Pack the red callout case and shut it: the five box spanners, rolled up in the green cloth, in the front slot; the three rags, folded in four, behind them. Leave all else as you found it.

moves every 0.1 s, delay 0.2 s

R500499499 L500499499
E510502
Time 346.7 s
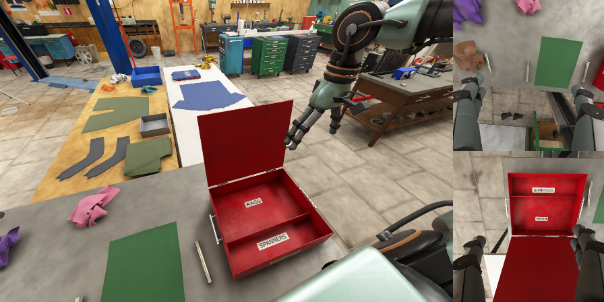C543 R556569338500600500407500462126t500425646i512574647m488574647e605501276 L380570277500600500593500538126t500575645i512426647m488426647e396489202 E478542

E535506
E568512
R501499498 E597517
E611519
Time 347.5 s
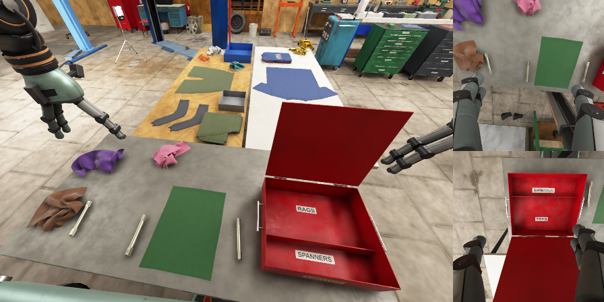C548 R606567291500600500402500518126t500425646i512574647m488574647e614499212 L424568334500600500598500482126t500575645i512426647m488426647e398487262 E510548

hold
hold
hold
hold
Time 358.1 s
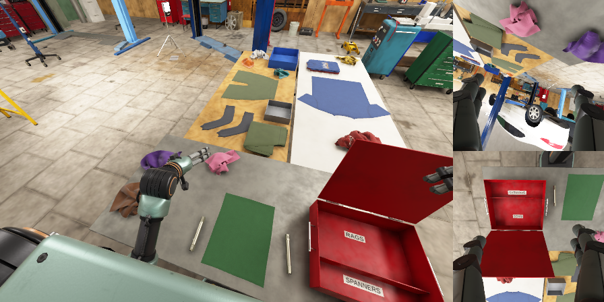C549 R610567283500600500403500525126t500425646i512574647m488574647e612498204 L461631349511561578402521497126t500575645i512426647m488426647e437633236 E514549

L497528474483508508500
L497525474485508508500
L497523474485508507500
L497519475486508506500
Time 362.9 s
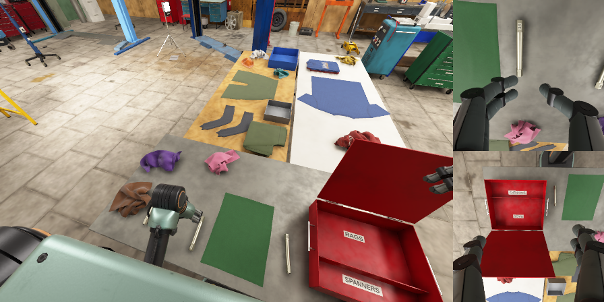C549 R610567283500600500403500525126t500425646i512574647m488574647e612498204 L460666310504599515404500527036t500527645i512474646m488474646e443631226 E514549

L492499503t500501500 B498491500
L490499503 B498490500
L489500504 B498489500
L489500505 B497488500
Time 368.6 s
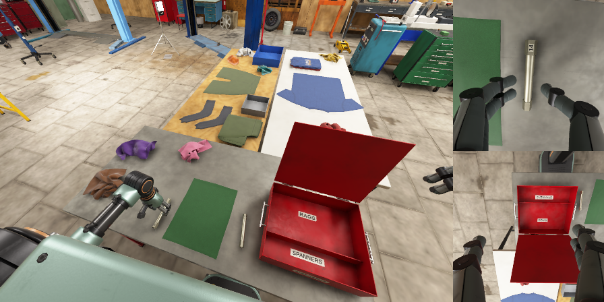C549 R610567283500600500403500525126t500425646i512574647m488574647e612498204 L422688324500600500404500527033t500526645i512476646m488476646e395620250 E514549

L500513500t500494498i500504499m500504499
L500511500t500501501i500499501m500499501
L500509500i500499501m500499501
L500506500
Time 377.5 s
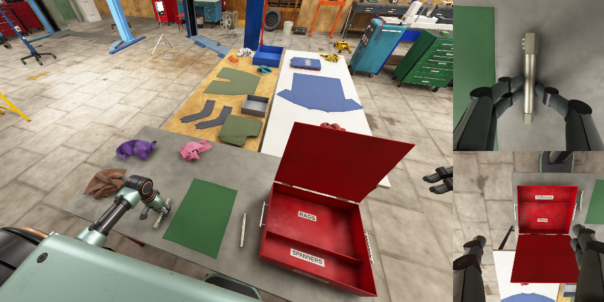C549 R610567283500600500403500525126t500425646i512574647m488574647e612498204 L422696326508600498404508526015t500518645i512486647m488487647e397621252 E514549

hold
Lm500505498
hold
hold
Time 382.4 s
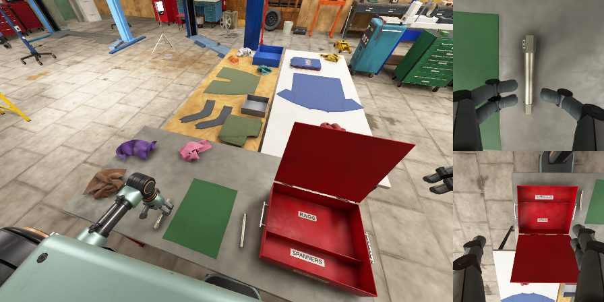C549 R610567283500600500403500525126t500425646i512574647m488574647e612498204 L423690325500600500404500527028t500523629i512478631m488478630e397621250 E514549

hold
L500502499
L500505499
L500508500
L500510500
L500511499
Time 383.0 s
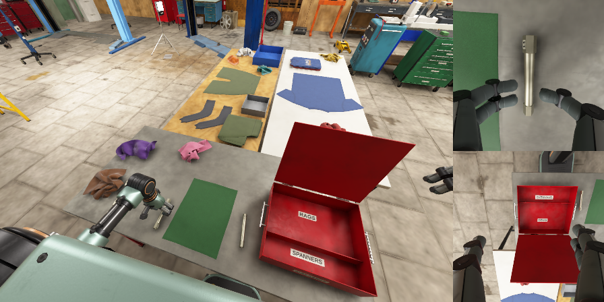C549 R610567283500600500403500525126t500425646i512574647m488574647e612498204 L423692325500600500404500527028t500523629i512478631m488478630e398622250 E514549

L500512498
L499511499
L499509499
L500506499
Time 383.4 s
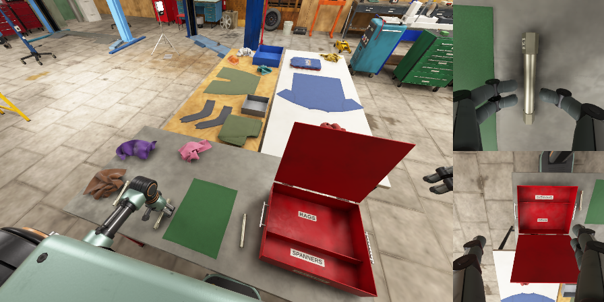C549 R610567283500600500403500525126t500425646i512574647m488574647e612498204 L423697325500600500404500527028t500523629i512478631m488478630e401624250 E514549

L500504499
hold
hold
hold
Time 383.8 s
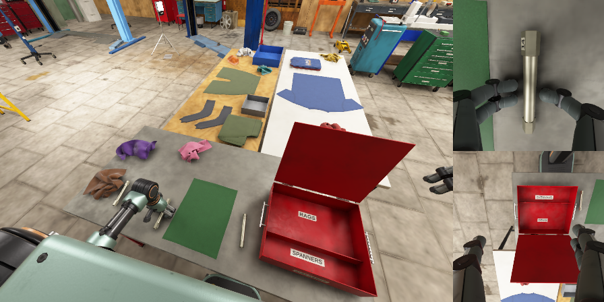C549 R610567283500600500403500525126t500425646i512574647m488574647e612498204 L423700325500600500404500527028t500523629i512478631m488478630e402624250 E514549

L499500500
L499501500
L500501499
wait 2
Lt500496500i500505500m500505500
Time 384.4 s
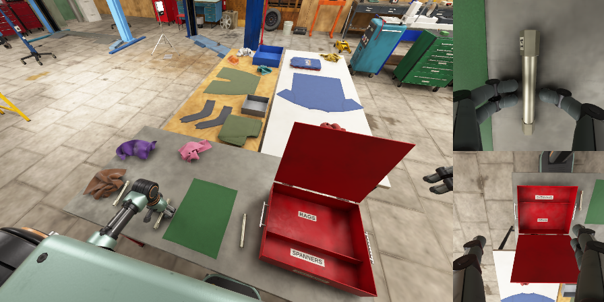C549 R610567283500600500403500525126t500425646i512574647m488574647e612498204 L423700325500600500404500527028t500523629i512478630m488478630e402624250 E514549

hold
Lm500505500
Lt500497500i500505500m500505500
Lm500505500
Lt500497500i500504500m500505500
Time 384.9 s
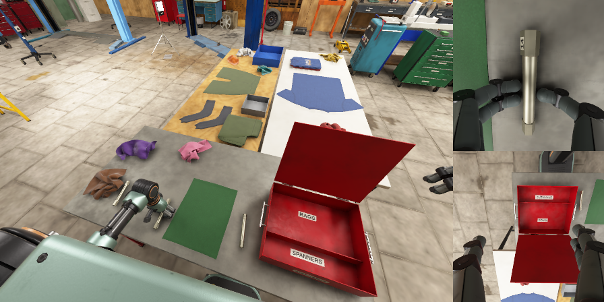C549 R610567283500600500403500525126t500425646i512574647m488574647e612498204 L423700325500600500404500527019t500520629i512483630m488483630e402624250 E514549

Lt500502500i500499500m500505500
Lt500499500i500501500m500500499
Lt500497499i500502499m500501499
Lm500500499
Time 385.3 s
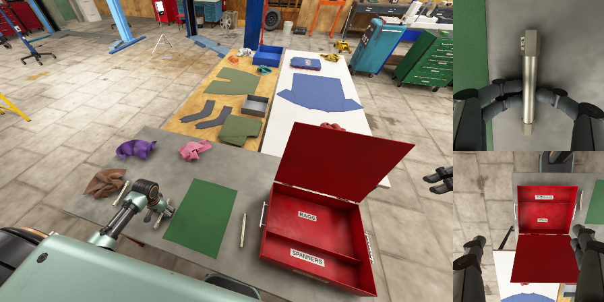C549 R610567283500600500403500525126t500425646i512574647m488574647e612498204 L423700325500600500404500527016t500519629i512485630m488488631e402625250 E514549

Lt500496499i500503499m500502499
hold
hold
L499498499
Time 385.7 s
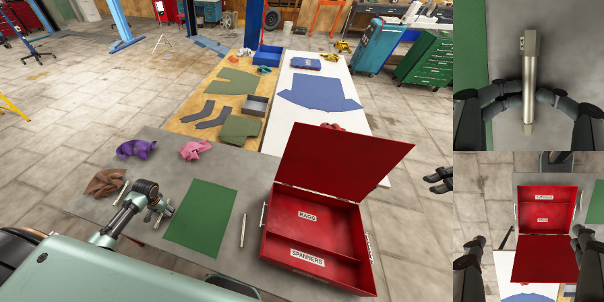C549 R610567283500600500403500525126t500425646i512574647m488574647e612498204 L423700325500600500404500527015t500518629i512485630m488487630e402625250 E514549

L499495499
L500492500
L500490499
L500489499
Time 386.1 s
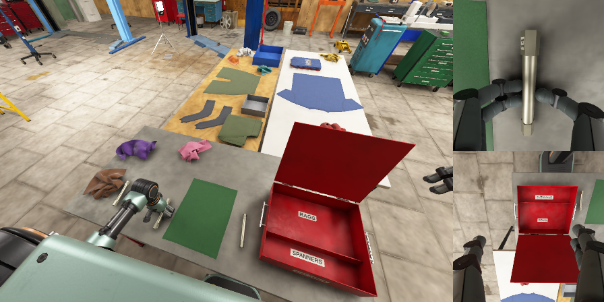C549 R610567283500600500403500525126t500425646i512574647m488574647e612498204 L423699325500600500404500527015t500518629i512485631m488487630e402624250 E514549

L500489499
L500490499
L499491499
L499494499
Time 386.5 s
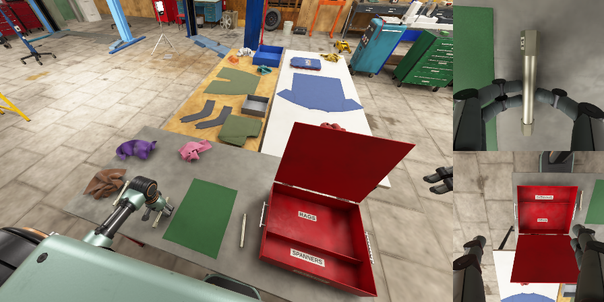C549 R610567283500600500403500525126t500425646i512574647m488574647e612498204 L423695325500600500404500527015t500518629i512485631m488487630e399623250 E514549

hold
hold
L503498499500497500500
L506497499500493500500
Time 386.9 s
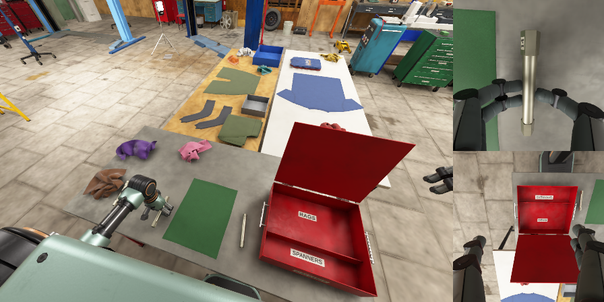C549 R610567283500600500403500525126t500425646i512574647m488574647e612498204 L423693325500600500404500527015t500518629i512485631m488487630e398622250 E514549

L510496498500489500500
L513495497500487500500
L514495497500486500500
L514496497500485500500
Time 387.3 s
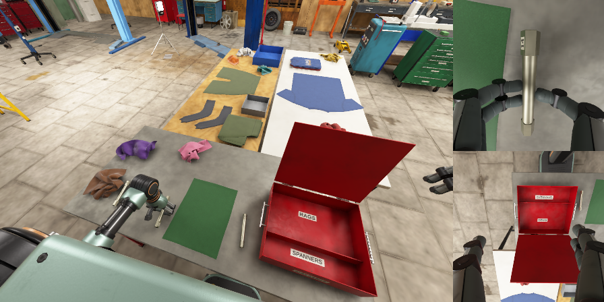C549 R610567283500600500403500525126t500425646i512574647m488574647e612498204 L427692324500600500401500512015t500518629i512485631m488487630e402624249 E514549

L514497497500485500500
L514497498500485500500
L515497498500485500500
L514497497500486500500
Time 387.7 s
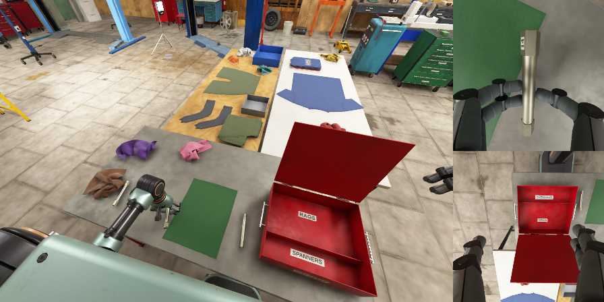C549 R610567283500600500403500525126t500425646i512574647m488574647e612498204 L433691324500600500401500490015t500518629i512485631m488487630e408627248 E514549

L514497497500486500500
L514498497500485500500
L514498497500485500500
L514498497500486500500
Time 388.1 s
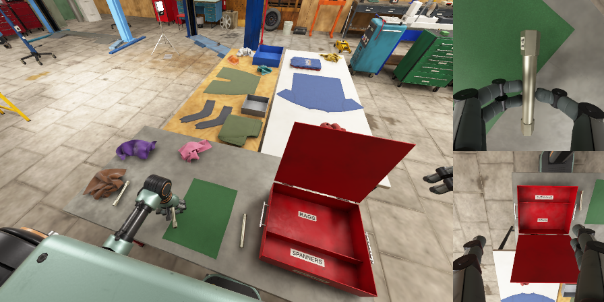C549 R610567283500600500403500525126t500425646i512574647m488574647e612498204 L439690323500600500405500468015t500518629i512485631m488487630e415630247 E514549

L514499497500486500500
L515499497500486500500
L515499498500485500500
L515500498500485500500
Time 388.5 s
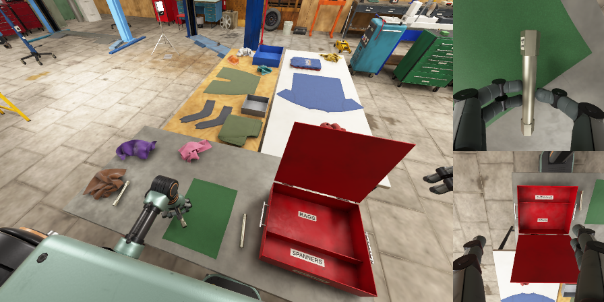C549 R610567283500600500403500525126t500425646i512574647m488574647e612498204 L446690322500600500414500448015t500518629i512485631m488487630e422632246 E514549

L514501497500485500500
L514501497500486500500
L515501497500486500500
L515501497500486500500
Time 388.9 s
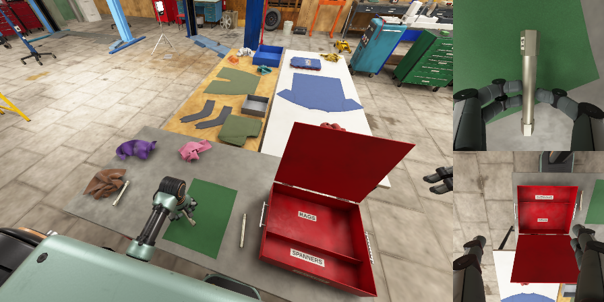C549 R610567283500600500403500525126t500425646i512574647m488574647e612498204 L452691321500600500428500430015t500518629i512485631m488487630e431633245 E514549

L515502497500485499500
L515502497501485499500
L515503497501485500500
L514503497500486500500
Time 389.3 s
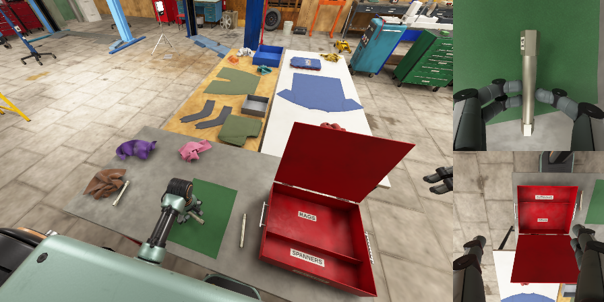C549 R610567283500600500403500525126t500425646i512574647m488574647e612498204 L459692320500600500445500416015t500518629i512485631m488487630e439634243 E514549

L513502498500487500500
L512502498500489500500
L509502498500492500500
L506502498500494500500
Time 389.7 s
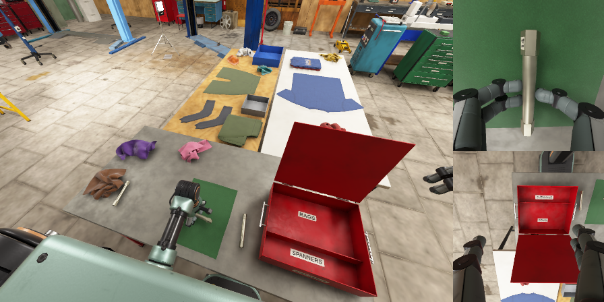C549 R610567283500600500403500525126t500425646i512574647m488574647e612498204 L465693319500600500463500407015t500518629i512485631m488487630e446634242 E514549

L502502499
L500503499
L500506499
L500508499
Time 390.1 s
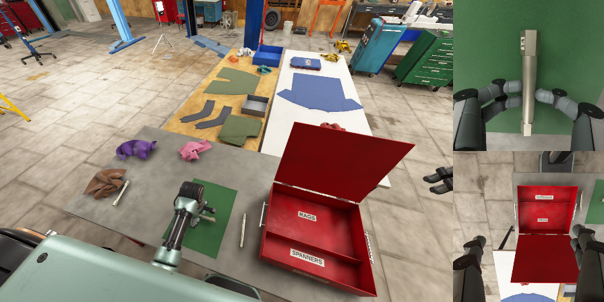C549 R610567283500600500403500525126t500425646i512574647m488574647e612498204 L467695319500600500468500405015t500518629i512485631m488487630e448634242 E514549

L500507499
L500506499
L500505499
L500503499
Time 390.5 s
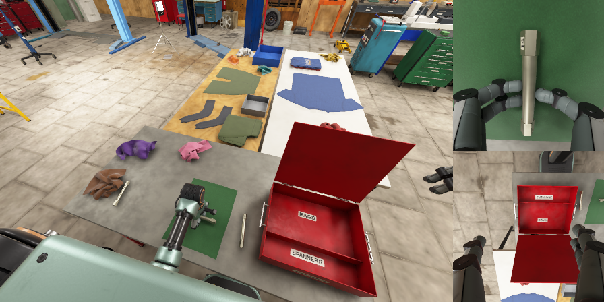C549 R610567283500600500403500525126t500425646i512574647m488574647e612498204 L468698319500600500468500405015t500518629i512485631m488487630e448634242 E514549

hold
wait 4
L498499499
hold
hold
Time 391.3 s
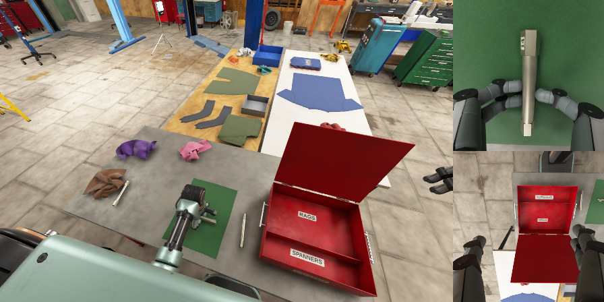C549 R610567283500600500403500525126t500425646i512574647m488574647e612498204 L468699319500600500467500405015t500518629i512485631m488487630e448634242 E514549

hold
Lt500498499i500502499m500501500
Lt500501500i500501500m500501500
Lt500502500i500498500m500498500
Lt500503500i500497500m500497500
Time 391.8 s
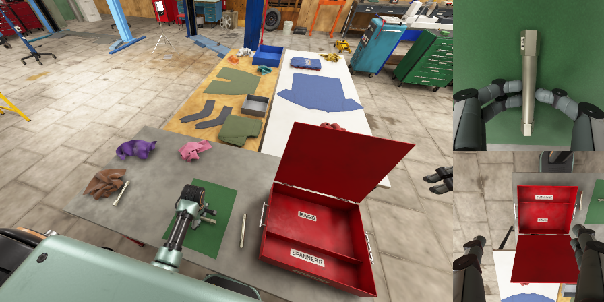C549 R610567283500600500403500525126t500425646i512574647m488574647e612498204 L468699319500600500467500405015t500518630i512485631m488486631e448634242 E514549

Lt500504500i500495500m500496500
Lt500504500i500494500m500493500
hold
Lt500501500
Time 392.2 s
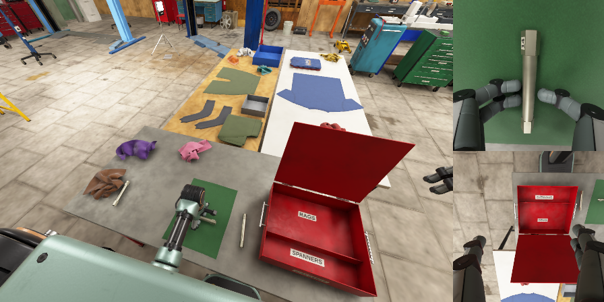C549 R610567283500600500403500525126t500425646i512574647m488574647e612498204 L468699319500600500467500405024t500522630i512481631m488482631e448634242 E514549

hold
hold
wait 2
L498489500
L497479500
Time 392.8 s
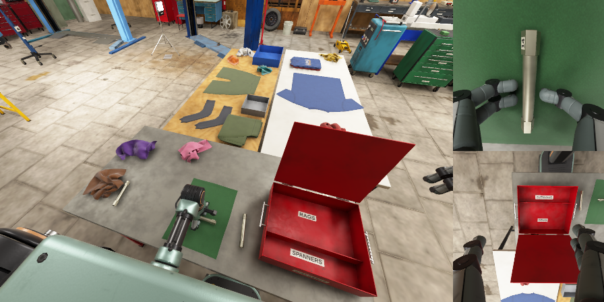C549 R610567283500600500403500525126t500425646i512574647m488574647e612498204 L468699319500600500467500405028t500523630i512478631m488478631e448634242 E514549

L491475502500504500500
L482476504500509500500
L468481509500512500500
L457486513500514500500
